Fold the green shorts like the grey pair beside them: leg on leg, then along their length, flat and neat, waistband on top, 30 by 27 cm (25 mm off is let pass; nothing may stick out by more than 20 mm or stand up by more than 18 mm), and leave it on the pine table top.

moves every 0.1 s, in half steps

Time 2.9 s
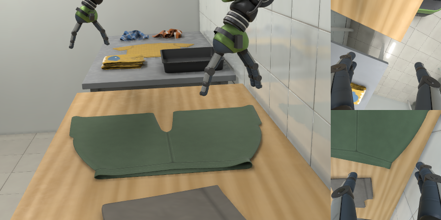C518 R536575519500600500593500536126t500425646i512574647m488574647e473490506 L416576712500600500407500464126t500575645i512426647m488426647e392501643

R496498498 L498498498
B500500495
B500500482
R498498496 B500500464
B500500450
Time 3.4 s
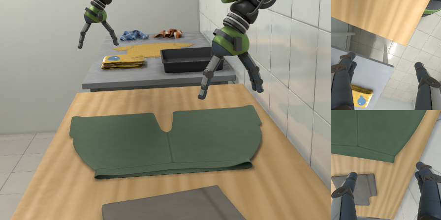C518 R534575507500600499596500529126t500425646i512574647m488574647e472490500 L429576708500600500404500471126t500575645i512426647m488426647e398501642

B500500440
L499496494 B500500436
B500500437
B500500445
B500500457
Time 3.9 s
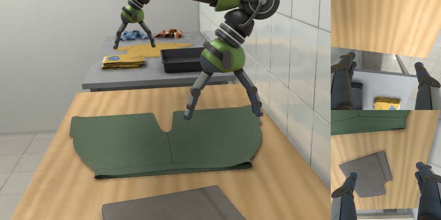C518 R525576469500600500600500506126t500425646i512574647m488574647e461490477 L467576689500600500400500493126t500575645i512426647m488426647e422501631

B500500472
hold
hold
hold
hold
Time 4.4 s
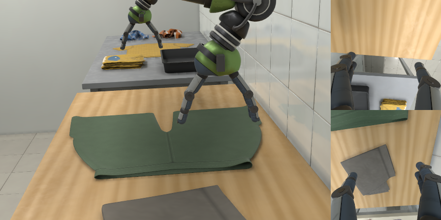C518 R522575464500600499600500503126t500425646i512574647m488574647e459490472 L472576686500600500400500496126t500575645i512426647m488426647e427501629

hold
hold
R496500501502492499500t500505500i500495500m500495500 L499500496500492500500t500495500i500505500m500505500
R496500506502486499500t500512500i500488500m500488500 L499504496500486500500t500488500i500512500m500512500
R498502511502480499500 L499508496500478500500t500488500i500512500m500512500
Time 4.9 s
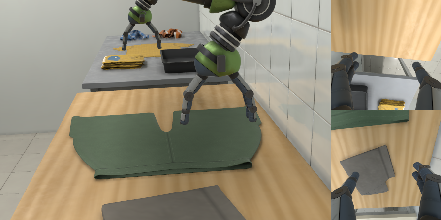C518 R522576465500600500600500508116t500433646i512565647m488565647e458490473 L472576685500600500400500492117t500567646i512434647m488434647e428501629

R498502511500476500500t500511499i500490499m500490499 L499510496500476500500t500489500i500511500m500511500
R498504513500472500500t500511499i500489499m500489499 L501510496500472500500t500489500i500511500m500511500
R496504514500470500500t500511500i500489500m500489500 L502508495500470500500t500489500i500511500m500511500
R497504516500468500500t500512500i500488500m500488500 L506508492500468500500t500489500i500511500m500511500
R497504516500466500500t500513500i500487500m500487500 L505508490500466500500t500489500i500511500m500511500
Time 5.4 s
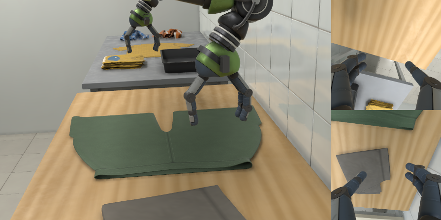C518 R523577468500600500596500527083t500449645i512549647m488549647e458490475 L473579685500600500404500472084t500551646i512450647m488450647e429498632

R497504516499466498500t500512500i500488500m500488500 L509508488500464500500t500489500i500511500m500511500
R498504518500464500500t500512500i500488500m500488500 L508510487500462500500t500489500i500511500m500511500
R497506520500462500500t500512500i500488500m500488500 L510508486500462500500t500489500i500512500m500512500
R498506520500460500500t500507500i500495500m500495500 L511508483500460500500t500497500i500502500m500502500
R498506520500460500500t500502500i500498500m500498500 L514506480499458498500t500492499i500506499m500506499
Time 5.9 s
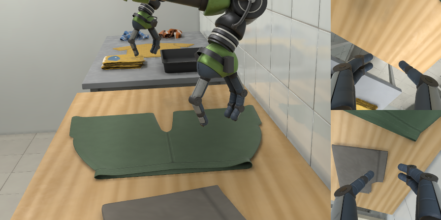C518 R523578472500600500586500551052t500465645i512535647m488535647e457492479 L475581682499600500415499447058t500538646i512463647m488463647e432494635

R498504520500458500500t500504500i500497500m500497500 L516506480499456498500t500497500i500503500m500503500
R498504520500456500500t500513497i500489498m500489498 L517504477500456500500t500495500i500505500m500505500
R497506522500456500500t500504500i500497500m500497500 L519504476500456500500t500494499i500505500m500505500
R497506522500454500500t500511498i500491499m500491499 L520504474500454500500t500484496i500512498m500512498
R498506524499454498500t500494501i500503501m500503501 L522502473500452500500t500496499i500503499m500503499
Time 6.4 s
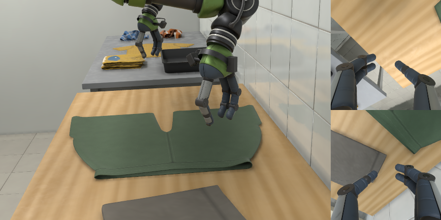C518 R523580477499600500566500575036t500475644i512527646m488527646e454495483 L480583678499600500436500423036t500525644i512472646m488472646e434491637

R498506524499454498500t500495501 L525502470500452500500t500504501i500499500m500499500
R497506522500452500500 L527502469500452500500
R500504523500452500500 L529502467499450498500
R500504523500450500500 L530502464499450498500
R500504525502450499500 L534500463501450497500
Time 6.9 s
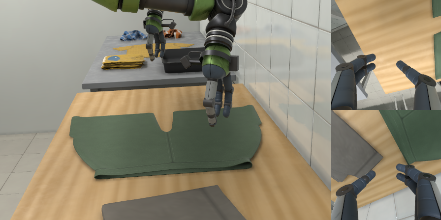C518 R524581482500600500537500593046t500468646i512531647m488531647e449499487 L486584672500600500465500406046t500532646i512469646m488469646e434492635

R498504524502450499500 L535498462500450500500
R498504524500450500500 L537500460500448500500
R500504523499450498500 L538498457500448500500
R500506525499450498500 L540498456499448498500
R500504525499450498500 L540498456499448498500
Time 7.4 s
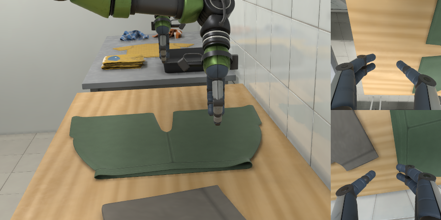C518 R524582488500600500503500600046t500468646i512531647m488531647e443503489 L494584665499600500501500400046t500533646i512469646m488469646e433497630

R498504526500450500500 L542498456499448498500
R500502525500450500500 L542498451500448500500
R500504523500450500500 L545498453500450500500
R500502523502450499500 L546498450500450500500
R500502523502450499500 L549498451501450497500
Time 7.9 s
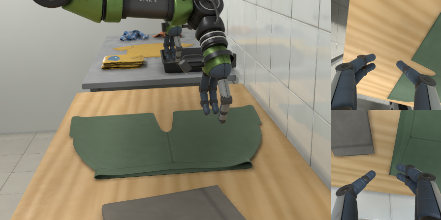C518 R524583493499600500468500595046t500468646i512531647m488531647e437507490 L504584656499600500536500407046t500533646i512469646m488469646e431501624

R500502523502450499500 L548498449499450498500
R500502523499452498500 L548498449499450498500
R500502523499454498500 L550496449499452498500
R500502523499454498500 L549498447502452499500
R500502523500454500500 L550496449502454499500
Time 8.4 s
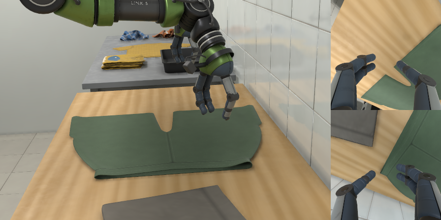C518 R525584498500600500439500579046t500468646i512531647m488531647e432510490 L514585646499600500565501424046t500533646i512469646m488469646e431504617

R499502522500454500500 L550498449502454499500
R501500521502456499500 L548498449499456498500
R501500521502458499500 L548498449499456498500
R500500519502460499500 L548498449499458498500
R500498519500460500500 L549498451501460497500
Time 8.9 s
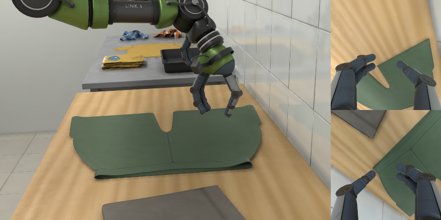C518 R525584503499600500418500557046t500468646i512531647m488531647e429511490 L524585636499600500585500448046t500533646i512469646m488469646e433504612

R500500519500462500500 L547496452501460497500
R500498519500462500500 L545496453502462499500
R500500517502464499500 L544496455500464500500
R499498515501466497500 L542496458500466500500
R499500515502468499500 L540496458499468498500
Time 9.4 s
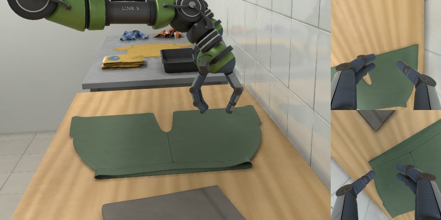C518 R526585507500600500406500534046t500468646i512531647m488531647e427512490 L534584627499600500596501472046t500533646i512469646m488469646e438502607

R499498515500470500500 L539498459499470498500
R499498515500472500500 L535498462501472497500
R498498513500474500500 L534498465502474499500
R500498511501478497500 L529498469500476500500
R498498507501484497500 L521496476500482500500
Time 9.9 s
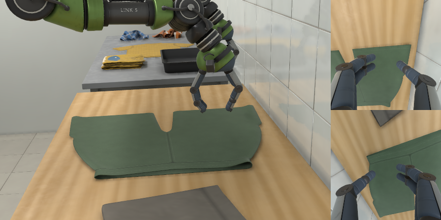C518 R526585510500600500401500516046t500468646i512531647m488531647e426513489 L541585620500600500600500490046t500533646i512469646m488469646e444499604

R499498503
R498498501500496500500
hold
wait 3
L496496499
R495498498 L494494500
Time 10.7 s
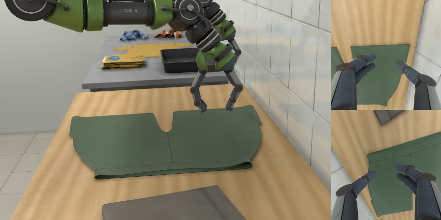C518 R526585510500600500401500514046t500468646i512531647m488531647e426513489 L542585619500600500600500493046t500533646i512469646m488469646e446497603

hold
hold
hold
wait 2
R497498499 L497496497
hold
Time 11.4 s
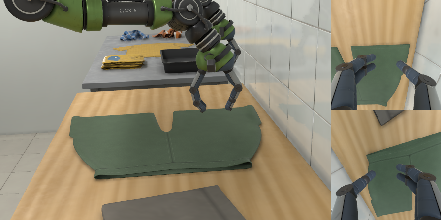C518 R526584510500600500401500514046t500468646i512531647m488531647e426513489 L542584619500600500600500493046t500533646i512469646m488469646e445498603

Re504506501 Le500508500
Re504514501 Le497516499
Re502520499 Le496524499
R499496498e502522499 Le496528499
Re502526499 Le495530498
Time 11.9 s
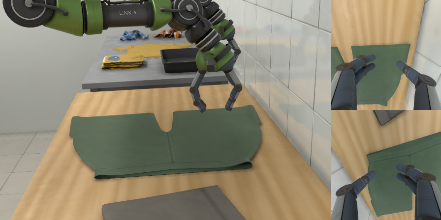C518 R526584510500600500401500514046t500468646i512531647m488531647e425516489 L542584619500600500600500493046t500533646i512469646m488469646e443502602

Re502530499 L497496499e495534498
Re502534499 Le495538498
Re502538499 Le495542498
Re503540501 Le495546498
Re504544501 Le496550499
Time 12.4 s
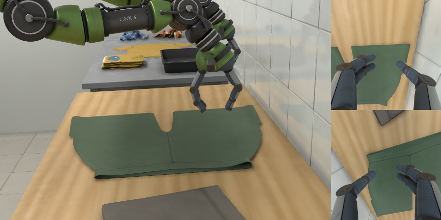C518 R526584510500600500401500514046t500468646i512531647m488531647e424523489 L542584619500600500600500493046t500533646i512469646m488469646e441511602

Re504546501 Le496552499
Re504548501 Le497554499
R497496499e507550502 Le500554500
Re507552502 Le500554500
Re510552503 Le502554499
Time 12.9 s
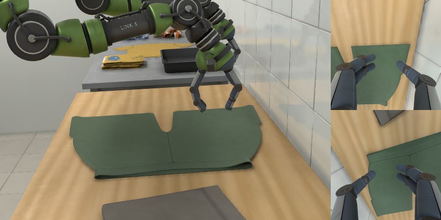C518 R526584510500600500401500514046t500468646i512531647m488531647e424533489 L542584619500600500600500493047t500533646i512469646m488469646e440522601

Re511552502 Le504554501
Re511552502 Le504554501
Re514552504 Le507552502
Re514550504 Le507552502
Re516550503 Le509550501
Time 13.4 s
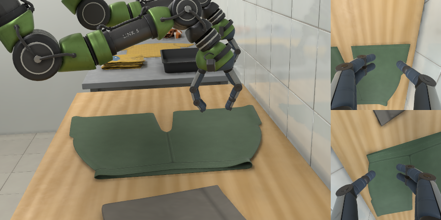C518 R526584510500600500401500514046t500468646i512531647m488531647e426544489 L542584619500600500600500493047t500533646i512469646m488469646e440534601

Re517548505 Le510548503
Re517548505 Le511546502
Re518546504 Le511546502
Re519546506 Le513546502
R497500499e521546505 Le514546504
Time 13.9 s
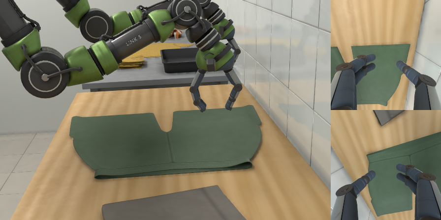C518 R526584510500600500401500514046t500468646i512531647m488531647e428554490 L542584619500600500600500493047t500533646i512469646m488469646e441544602

Re521546505 Le514544504
Re521544505 Le516544503
Re524544507 Le516542503
R497500499e524544507 Le516542503
Re524542507 Le518542504
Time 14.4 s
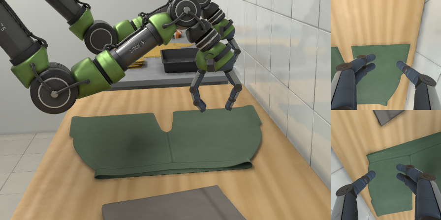C518 R526584510500600500401500514046t500468646i512531647m488531647e432564491 L542584619500600500600500493047t500533646i512469646m488469646e443554602

Re525542506 Le518540504
Re524536507 L497500499e516536503
Re521530505 Le516530503
Re518524504 Le513524502
R497500499e516520503 Le511520502
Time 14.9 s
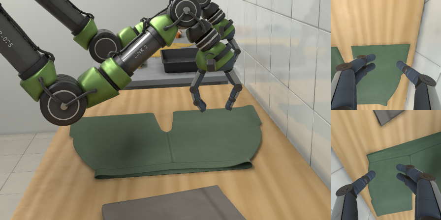C518 R526584510500600500401500514046t500468646i512531647m488531647e436571492 L542584619500600500600500493047t500533646i512469646m488469646e446561603

Re514518504 Le511516502
hold
Re511510502 Le507510502
hold
L497500499
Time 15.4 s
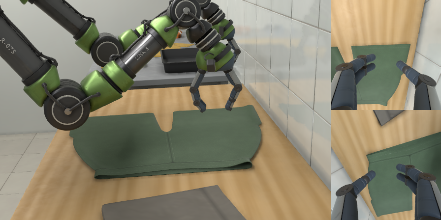C518 R526584510500600500401500514046t500468646i512531647m488531647e437574492 L542584619500600500600500493047t500533646i512469646m488469646e447564603

hold
hold
R501512497 L504510499
R507524495 L509522497
R513536495 L518534496
R517544494500498500500 L521542495502498499500
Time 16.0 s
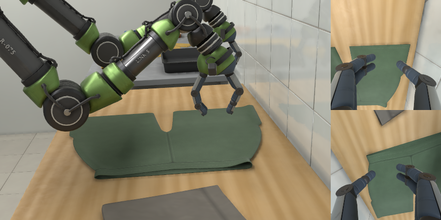C518 R527587510500600500401500514046t500468646i512531647m488531647e437575492 L543587619500600500600500493047t500533646i512469646m488469646e448564603

R519550493 L524550496
R521554493 L526556495500496500500
R521556493500498500500 L528558495
R523558492 L530560494499496498500
R523560492502498499500 L530560494
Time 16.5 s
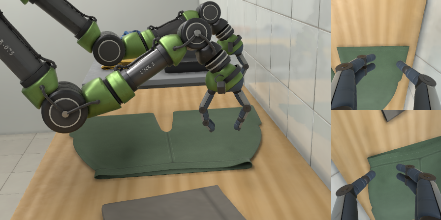C518 R531598508499600500401499513046t500468646i512531647m488531647e436576491 L549598618499600500600501495047t500533646i512469646m488469646e449563602

R523560492 L530558494501496497500
R521556493501498497500 L528554495
R519552493499498498500 L524552496
R515546495 L520546495
R513538495500498500500 L518538496500498500500
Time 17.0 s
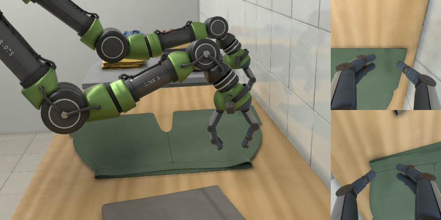C518 R536610507500600500401500511046t500468646i512531647m488531647e436576490 L555610617500600500600500497047t500533646i512469646m488469646e452560602

R509524497 L511524496
hold
hold
hold
hold
R497500499 L498498501
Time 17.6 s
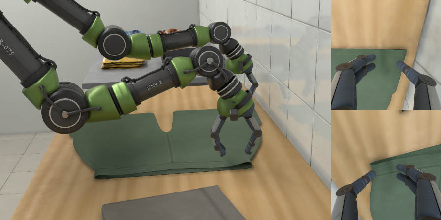C518 R537613507500600500401500511046t500468646i512531647m488531647e437575490 L557613617500600500600500498047t500533646i512469646m488469646e454558602

R497504499 L500502500
R497506499 L504504501
R499508498 L506508500501500497500
R500510500 L507508502
R500512500 L506510500
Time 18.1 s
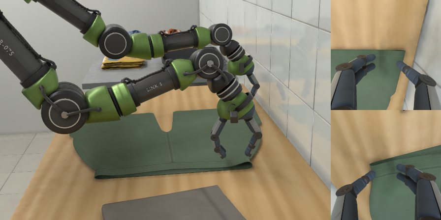C518 R537615507500600500401500511046t500468646i512531647m488531647e437575490 L558615617500600500600500498047t500533646i512469646m488469646e454557602

R500512500499500498500 L507510502
R497512499 L507510502
R497510499 L506510500
R497512499 L504510501
R499512498 L504512499
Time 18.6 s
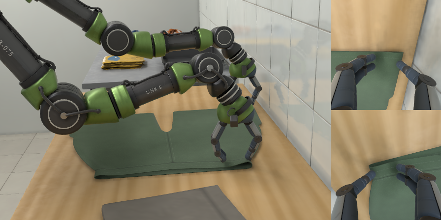C518 R537617507500600500401500511046t500468646i512531647m488531647e436576490 L560617618501600500600499498047t500533646i512469646m488469646e456555602

R497514499 L502514499
R497512499 L502512499
R497510499 L499508498
hold
L497500499
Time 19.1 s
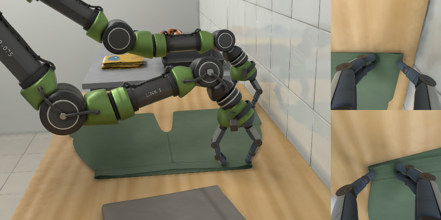C518 R537619507500600500401500511046t500468646i512531647m488531647e436576489 L560619618501600500600499498047t500533646i512469646m488469646e457554602

hold
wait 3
R497502499 L497500499
R497504499 L497504499
R497508499 L497506499
R497508499 L497506499
